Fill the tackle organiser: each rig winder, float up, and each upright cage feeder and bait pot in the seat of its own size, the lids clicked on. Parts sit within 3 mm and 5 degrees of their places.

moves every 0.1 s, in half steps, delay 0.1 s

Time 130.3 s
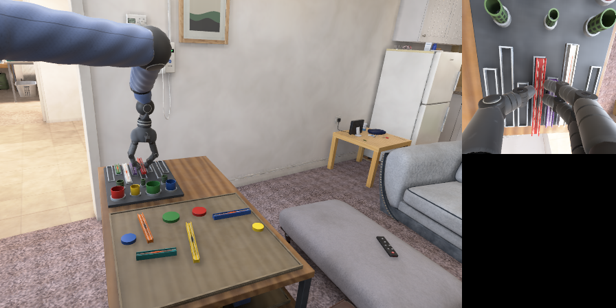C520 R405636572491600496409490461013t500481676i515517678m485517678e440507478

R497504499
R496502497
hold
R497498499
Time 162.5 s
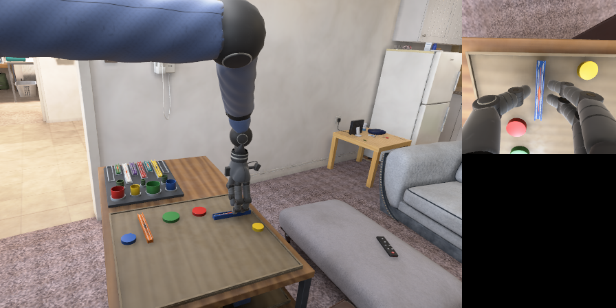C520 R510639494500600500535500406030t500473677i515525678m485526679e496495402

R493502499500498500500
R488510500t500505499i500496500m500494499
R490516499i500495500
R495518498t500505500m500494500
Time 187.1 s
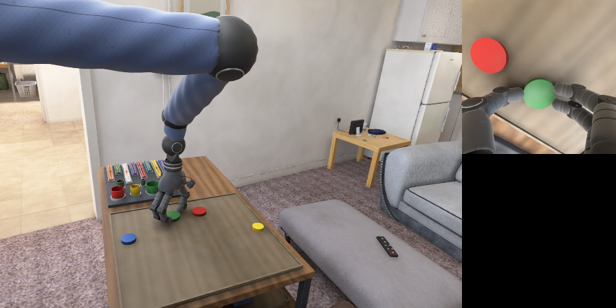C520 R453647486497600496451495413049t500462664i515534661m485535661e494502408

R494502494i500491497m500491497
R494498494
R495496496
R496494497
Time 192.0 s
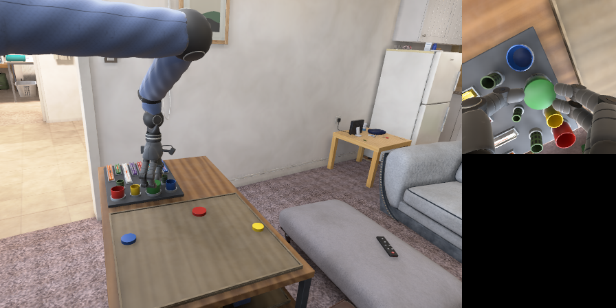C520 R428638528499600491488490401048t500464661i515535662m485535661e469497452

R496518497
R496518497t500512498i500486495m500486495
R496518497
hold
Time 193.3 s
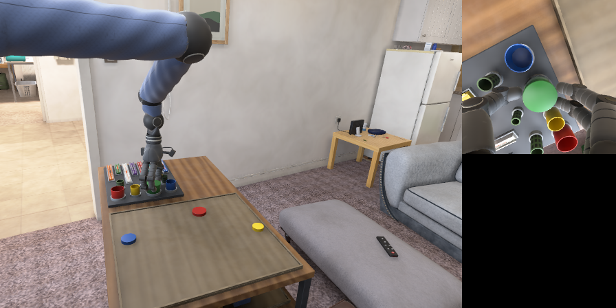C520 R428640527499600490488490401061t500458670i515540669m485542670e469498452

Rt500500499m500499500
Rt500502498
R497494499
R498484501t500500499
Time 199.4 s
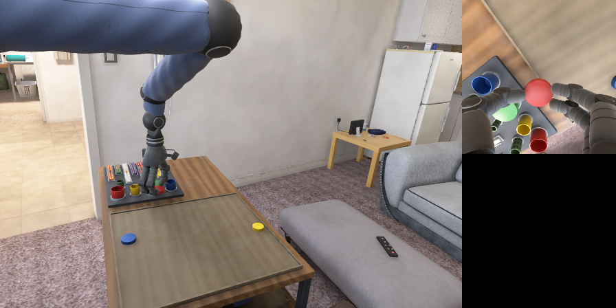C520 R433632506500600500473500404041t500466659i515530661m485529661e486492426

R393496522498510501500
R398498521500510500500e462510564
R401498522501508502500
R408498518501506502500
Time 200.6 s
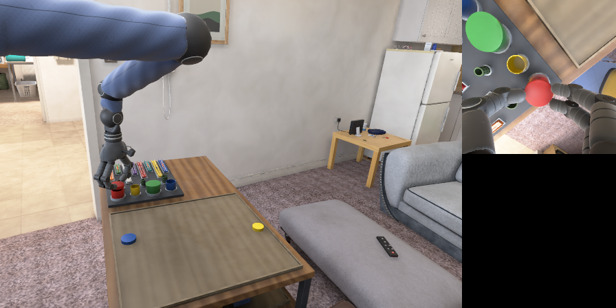C520 R396634514499600499463498407041t500466659i515530661m485529661e469499452

hold
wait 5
R499498498
hold
hold
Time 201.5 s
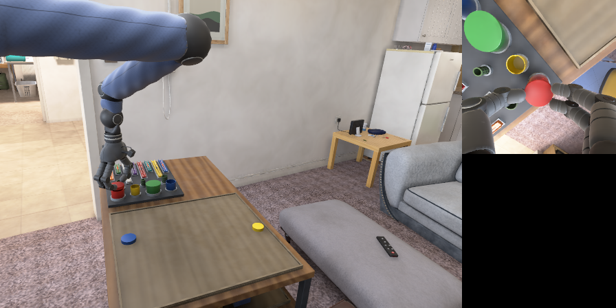C520 R396634514499600499463498407041t500466659i515530661m485529661e469500452

hold
R491498500495500487500
R485500501491500475500
R482502505491500471500e424486582
R490504503491500475500e433490566
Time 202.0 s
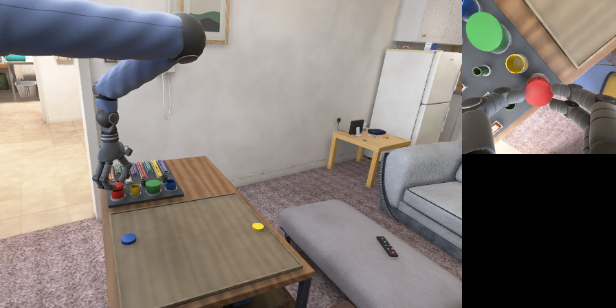C520 R395634514507600496463499407041t500466659i515530661m485529661e463499459

R502500499494500485500
R512498493500500496500
R514502492506500511500
R508504493511500524500
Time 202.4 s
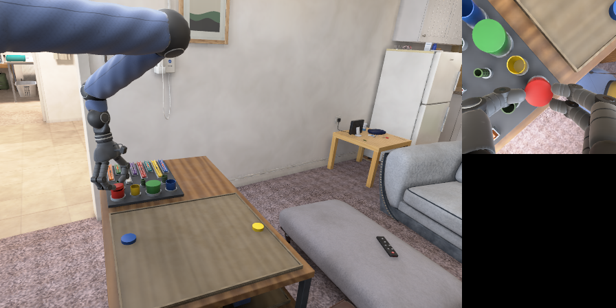C520 R396635514518598492463499407041t500466659i515530661m485529661e455497466

R503504496510500522500
R500502500505500513500
R494502501503500510500
R494502501504500512500
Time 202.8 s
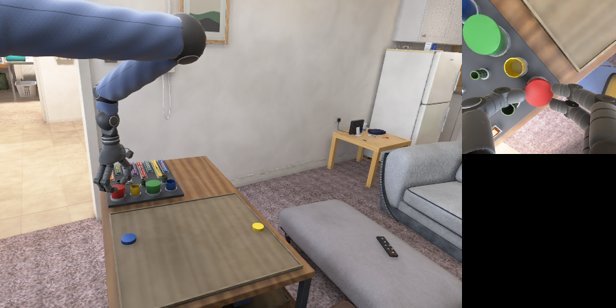C520 R397636513505600497463499407041t500466659i515530661m485529661e465499456

R496500500
hold
hold
hold
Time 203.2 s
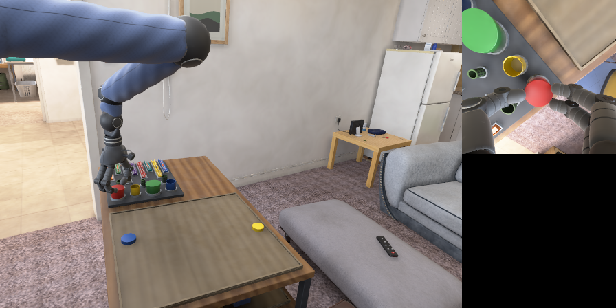C520 R396637513500600499463499407041t500466659i515530661m485529661e469501452

hold
hold
hold
R497502499t500514494i500489496m500488495
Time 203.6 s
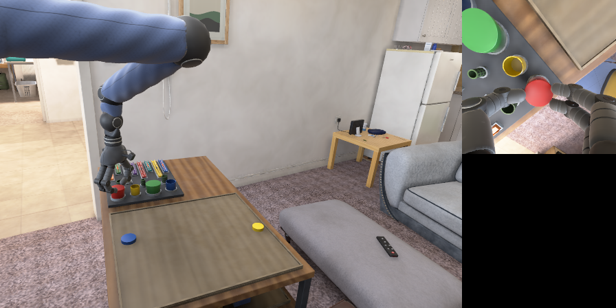C520 R396637513500600499463499407041t500466659i515530661m485529661e469501452

R497506499i500488496
R497512499
R497518499t500515494
R499518498
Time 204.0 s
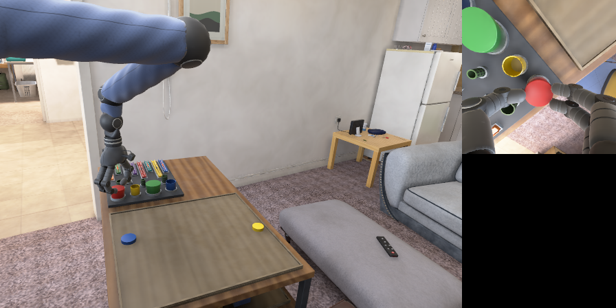C520 R396638513500600499463499407041t500466659i515530661m485529661e469502452

R498518496t500514495i500487495m500487495
R498518496
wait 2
R499512498t500507498i500493498m500493498
R499506498t500500501i500499500m500499500
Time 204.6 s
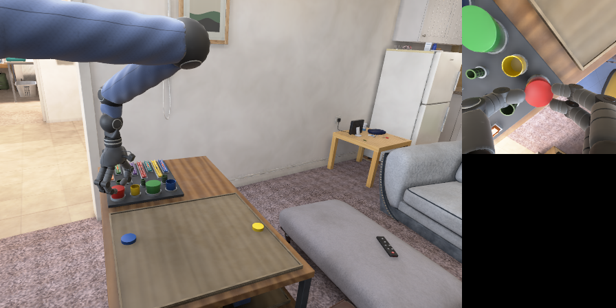C520 R396638513500600499463500407042t500465658i515530660m485530660e469502453

Rt500498500i500501500m500501500
Rt500497501i500503500m500503500
Rt500497502i500505500m500505500
Rt500494508i500509507m500509507
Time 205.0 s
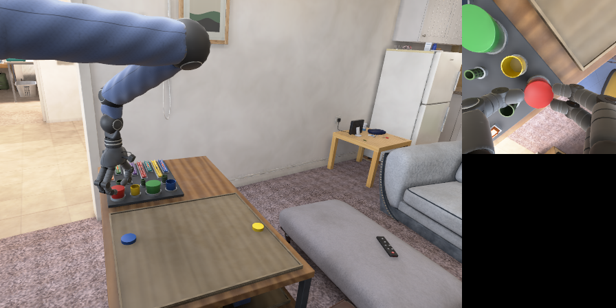C520 R396639513500600499463499407046t500463658i515532660m485532660e469502452

Rt500494509m500508508
Rt500498505i500504505m500504505
R497494499t500502500i500500501
R497482499t500502499m500499499
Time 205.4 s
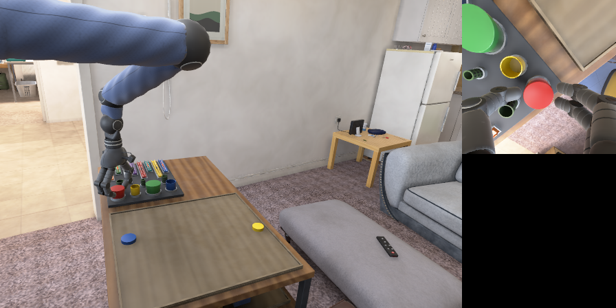C520 R396639513500600499463499407059t500458666i515540667m485540667e468503452

R500470496500498500500t500503497i500495494m500495494
R508464477500492500500t500504495i500499500m500499500e518472479
R519468451500484500500t500506496i500498501m500498501e532470462
R531478426500480500500t500501498i500498496m500498496e544478442
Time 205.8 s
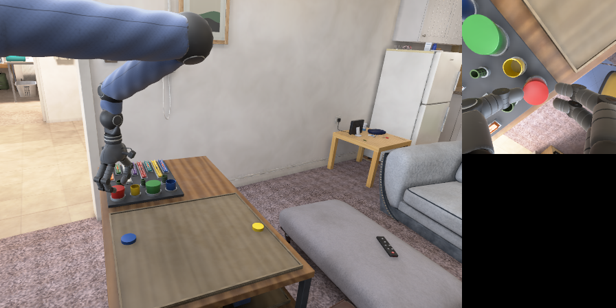C520 R398633510500600499467499406052t500463662i515537665m485537665e470499451

R538490411500476500500t500501500i500498499m500498499e553486426
R544498401500474500500t500504501i500495498m500495498e553494418
R546498400500472500500t500499500i500500498m500500498e552494412
R545498398498472501500t500500501i500500499m500500499e549494410
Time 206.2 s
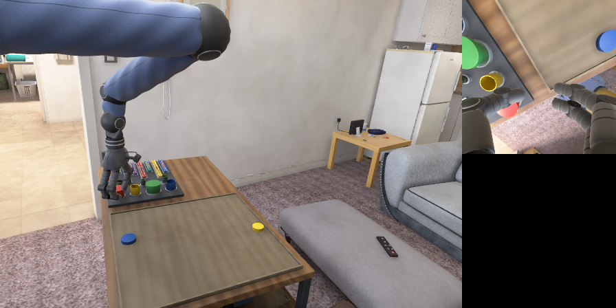C520 R407631491500600500484500401045t500466661i515533663m485533663e480495436

R542502397498474501500t500504498i500497498m500497498e548500403
R544496401500474500500t500500499i500501500m500501500e544494401
R544498401499474498500t500498498i500501499m500502499e542494397
R544502401499474498500e537498396
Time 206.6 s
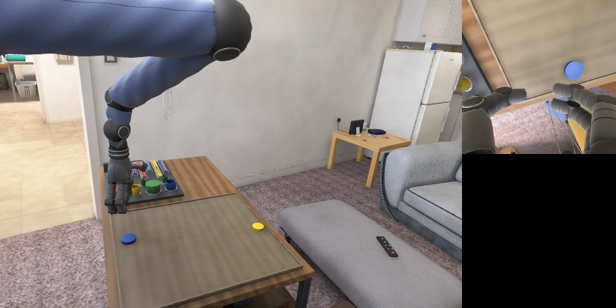C520 R417632470500600501505501400044t500467660i515533661m485533661e491493416

R539510408500474500500m500501499e533510393
R528534430498476501500
R516548459498482501500e515560440
R505550484499488498500e508562468
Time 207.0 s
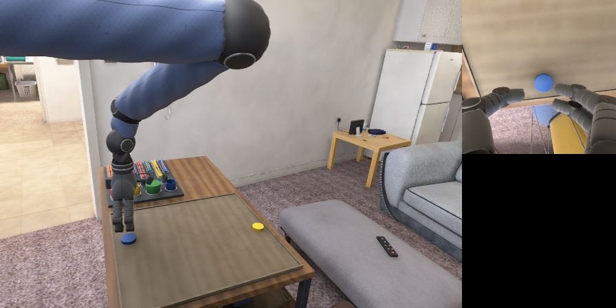C520 R425637453499600501523501403048t500464659i515534661m485535661e497495396

R501538493499494498500e504538486
R498518501
R496514497
R497500499
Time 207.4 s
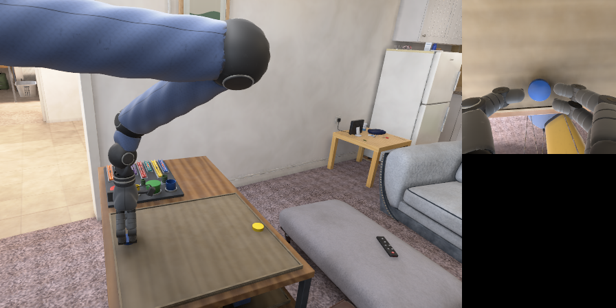C520 R426644452500600500527500404048t500464659i515534661m485534660e498504394

hold
R497498499
hold
R497498499500498500500
hold
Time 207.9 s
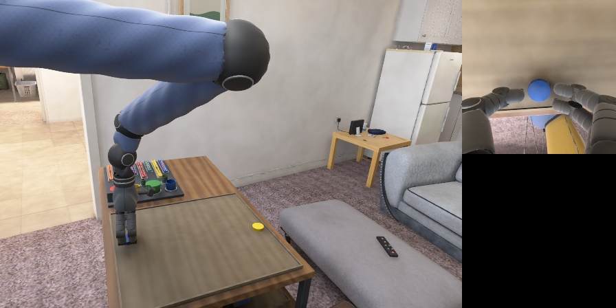C520 R426645452500600500526500404048t500464659i515534661m485534660e498504394

hold
R496504502
R496510502
R498514501
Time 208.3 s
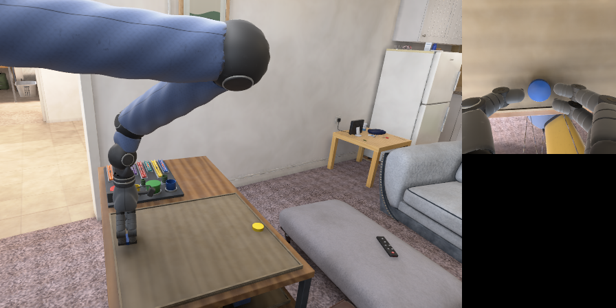C520 R425645452500600500527500404048t500464659i515534661m485534660e498505394

R497514499t500504499i500497499m500496499
R497510499i500496499
R497504499m500495500
Rt500506500i500495500m500495500
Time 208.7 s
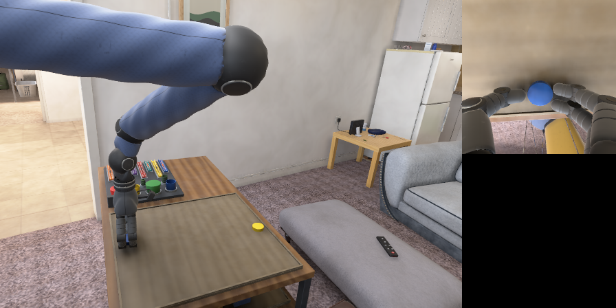C520 R425648452500600500527500404043t500467659i515532660m485532660e498507395

Ri500495500m500495500
Rt500499500i500495500m500499500
Rt500501499i500499499m500499499
Rt500505497i500497498m500496498
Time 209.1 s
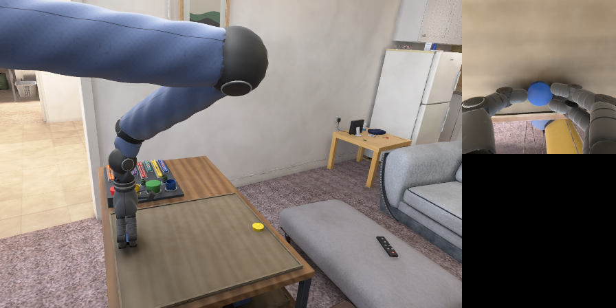C520 R425649452500600500527500404037t500469659i515528660m485529660e498507394

Rt500509496i500495497m500494497
Ri500494498m500494498
Rt500509497i500493498m500492498
R498496501
R498492501i500492497
R497486499m500492497
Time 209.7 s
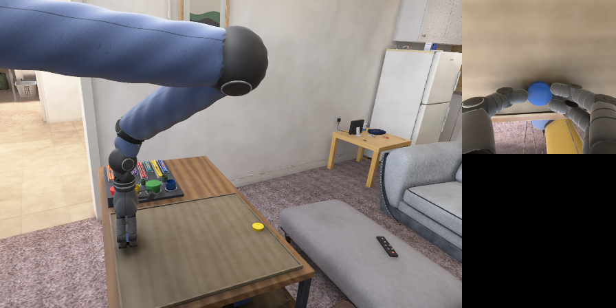C520 R425648452500600500527500404035t500470658i515528660m485528660e498507394

R498478501500498500500
R500468504500494500500
R502458520500490500500
R505450538500484500500
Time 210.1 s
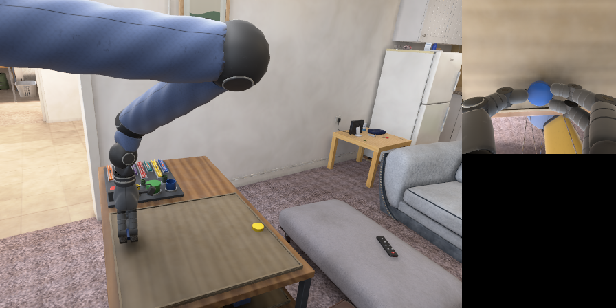C520 R426643453500600500530500405035t500470658i515528660m485528660e498505393

R511450567499478498500e493462538
R517460586499474498500e488464552
R520472600500474500500e484472559
R521480602500474500500
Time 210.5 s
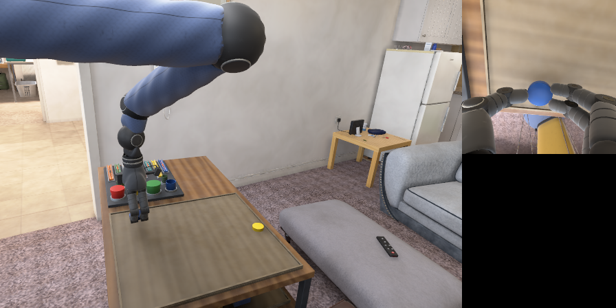C520 R429634468500600500545500411035t500470658i515528660m485528660e496497401

R522488599500474500500
R521490602502472499500
R521494602502472499500e474494564
R521496605502472499500e469494569
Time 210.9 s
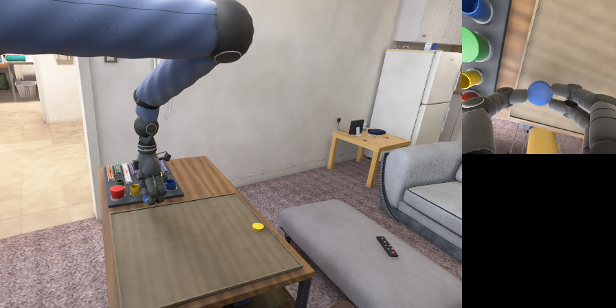C520 R434632490500600500562500422035t500470658i515528660m485528660e492494414

R522496607502472499500e466496571
R522496604502474499500e467494566
R524496603502474499500
R521498598502474499500
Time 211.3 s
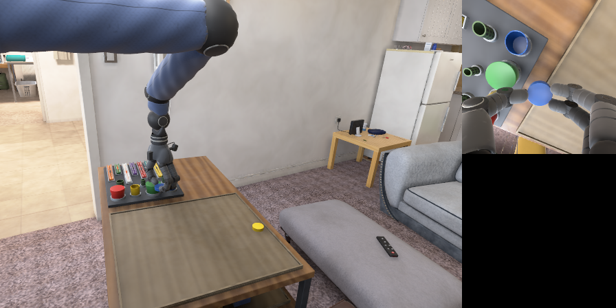C520 R439632513499600499577500436035t500470658i515528660m485528660e484492430

R517498586502478499500
R514496572501482497500
R510498552501488497500
R505498534502492499500
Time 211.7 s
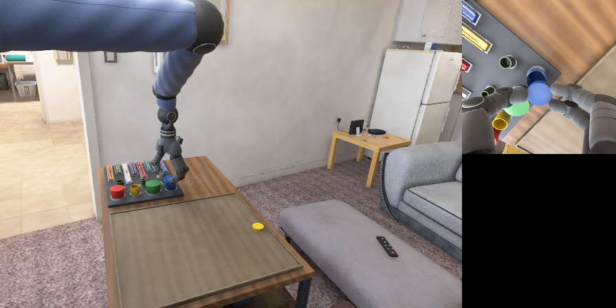C520 R443632531500600499586499449035t500470658i515528660m485528660e476492442

R501502515
R500504504
R497504499
R497502499502500499500
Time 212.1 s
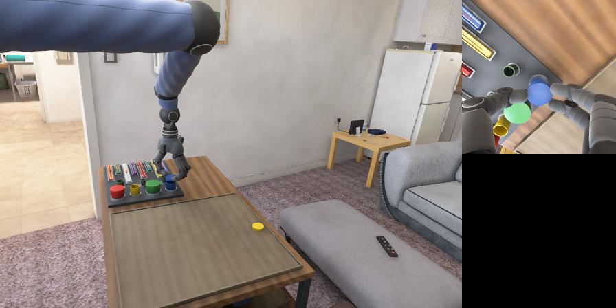C520 R444634534500600499587500451035t500470658i515528660m485528660e474493445

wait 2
R496498497
hold
R497498499
hold
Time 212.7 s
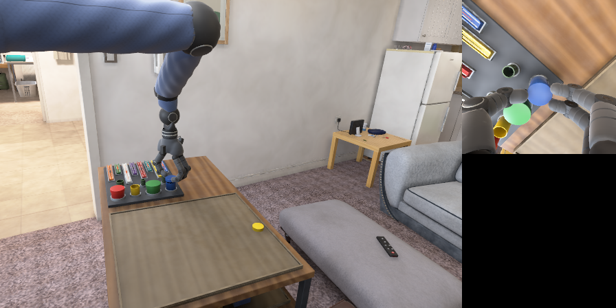C520 R444634534500600500587500451035t500470658i515528660m485528660e474493445

hold
R492500493512500493500
R488504486524500489500
R489504483527500487500
R492504490524500489500
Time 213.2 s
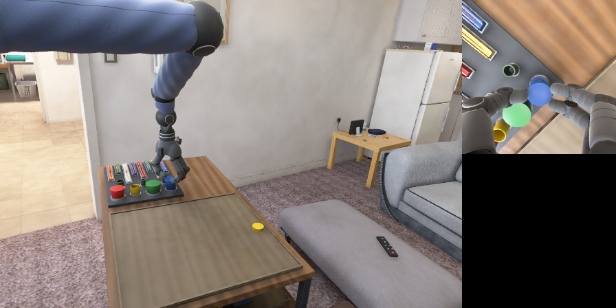C520 R443635533504600508587500451035t500470658i515528660m485528660e477493441

R499504503514500492500
R505502513504500498500
R506500515488500507500
R502500508477500512500
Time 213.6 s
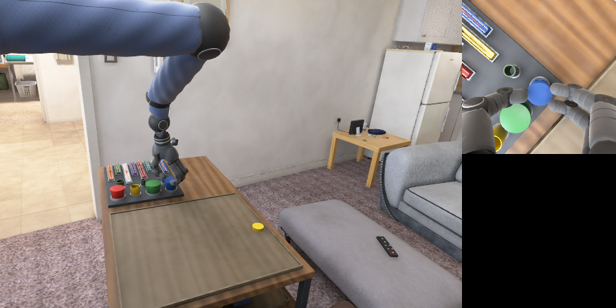C520 R443636534509598518587501451035t500470658i515528660m485528660e480495437

R499500503481500511500
R497500499488500507500e487502523
R496500497491500505500
R497500499489500506500
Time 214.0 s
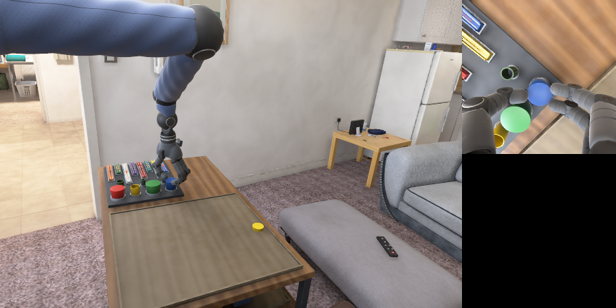C520 R443637534502600505587501451035t500470658i515528660m485528660e476495443

R496500497
hold
hold
hold
